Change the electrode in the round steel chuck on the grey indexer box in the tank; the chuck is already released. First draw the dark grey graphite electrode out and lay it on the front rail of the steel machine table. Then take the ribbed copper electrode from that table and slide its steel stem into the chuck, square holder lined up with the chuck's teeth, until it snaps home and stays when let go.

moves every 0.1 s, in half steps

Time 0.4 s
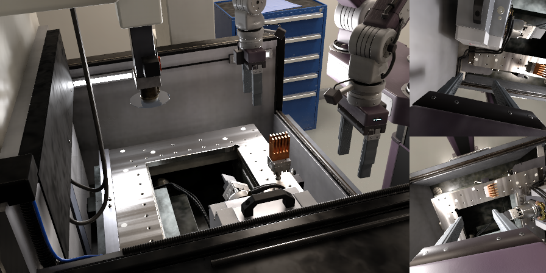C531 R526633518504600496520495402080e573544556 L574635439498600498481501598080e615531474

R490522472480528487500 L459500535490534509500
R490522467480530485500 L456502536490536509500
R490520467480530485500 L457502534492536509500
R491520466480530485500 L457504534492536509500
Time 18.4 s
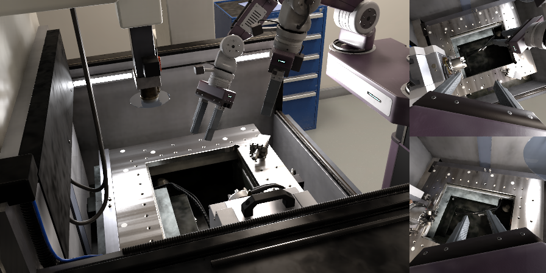C531 R487657510463586465432500573050e558560558 L533620483476597502525504597090e609531491

R499498502
hold
hold
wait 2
L504498500
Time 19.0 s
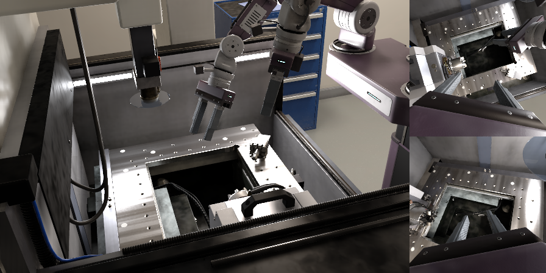C531 R487657510462586465432500573050e558560558 L533620483476597502525504597090e609531491

hold
hold
hold
R504500502 L502502501
R504508502e500510500 L502508501e496510498
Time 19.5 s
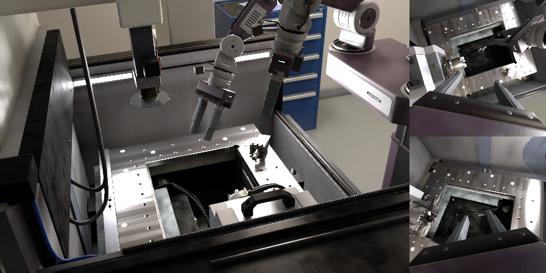C531 R487657511462586465432500573050e558560558 L534621483476597502525504597090e609531491

R502518501e500522500 L502518501e498522499
R502528501e500532500 L502528501e498532499
R502536501e500540500 L502536501e498538499
R502544501e498546499 L502544501e496544498
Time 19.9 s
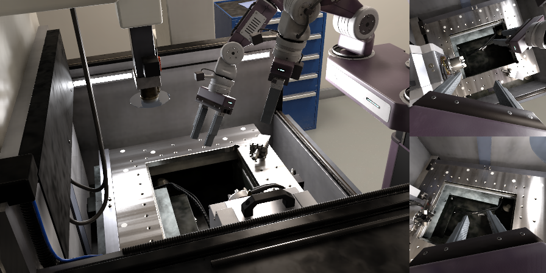C531 R487664511463586465432500573050e558566558 L533627483476597502525504597090e609537491

R502552501e496552498 L502554501e494546499
R502548501e496548498 L504548502e496544498
R502542501e498544499 L504542502e498542499
R504540502e500542500 L502538501e500542500
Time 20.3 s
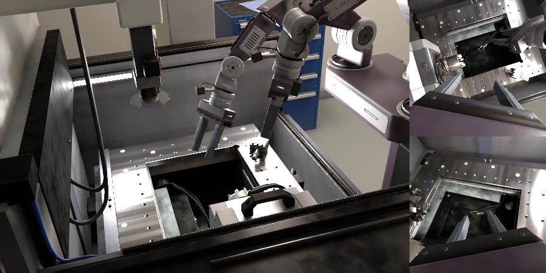C531 R487674510462586465432500573050e558576557 L533637483476597502525504597090e608546491

R504540502e500544500 L502540501e498544499
R502538501e500544500 L502538501e500544500
R502540501e500544500 L502540501e498544499
R501542503e498544499 L502542501e498544499
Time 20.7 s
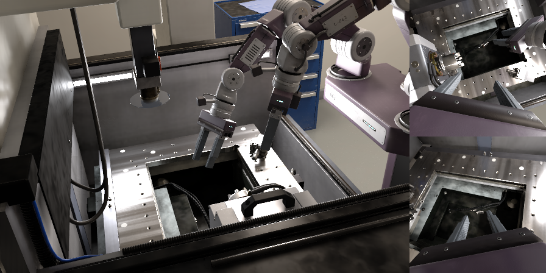C531 R487683510462586465432500573050e558585557 L533646483476597502525504597090e608555491

R501540503e500544500 L502542501e498542499
R502540501e500544500 L504540502e498542499
R502538501e501542498 L504538502e500542500
R504540502e500544500 L502540501e498544499
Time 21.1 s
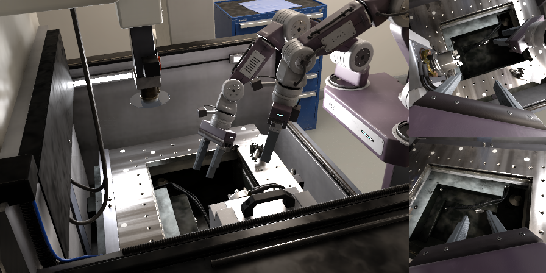C531 R487692511462586465432500573050e558594557 L534655483476597502525504597090e608564491

R504540502e500544500 L502542501e498544499
R502542501e500544500 L502542501e498544499
R502540501e500544500 L502538501e500542500
R502540501e500544500 L502538501e498544499
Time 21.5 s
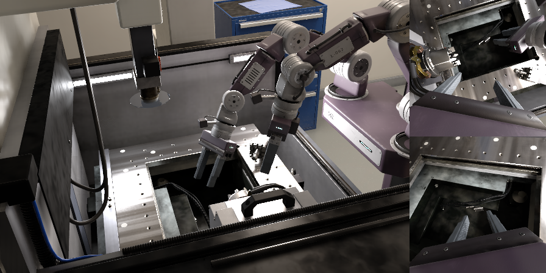C531 R487701511462586465432500573050e558603557 L534664483476597502525504597090e608573491

R502542501e500544500 L502542501e498544499
R502542501e498544499 L502542501e498544499
R502540501e500542500 L502540501e498542499
R502536501e500540500 L502536501e500542500
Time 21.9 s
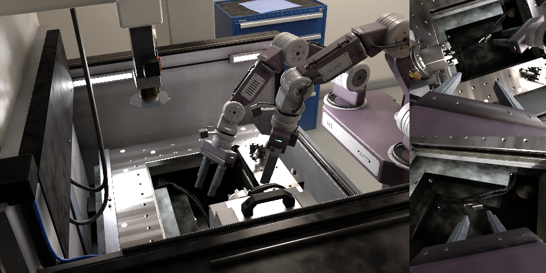C531 R487710510462586465432500573050e558612557 L533673483476597502525504597090e608582491

R502530501e502538501 L502530501e502542501
R502520501e504528502 L501520503e502534501
R502508501 L503510503e500518500
hold
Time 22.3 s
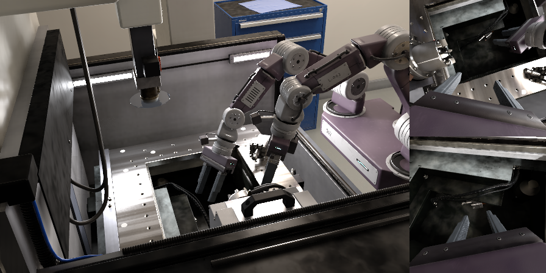C531 R487715510462586465432500573050e558618558 L533678483476597502525505597090e609588491

hold
hold
hold
R500502500
R493518495
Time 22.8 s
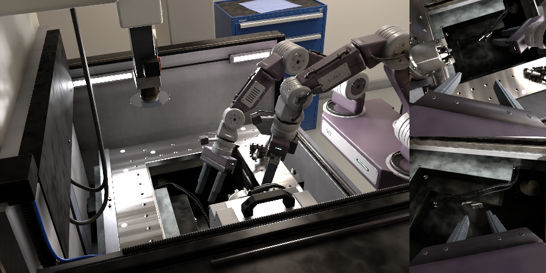C531 R487715510462586465432500573050e558618558 L534678483476597502525504597090e609588491

R488536488499502502500
R484548482498504504500
R482548481498504504500
R482546481499504502500
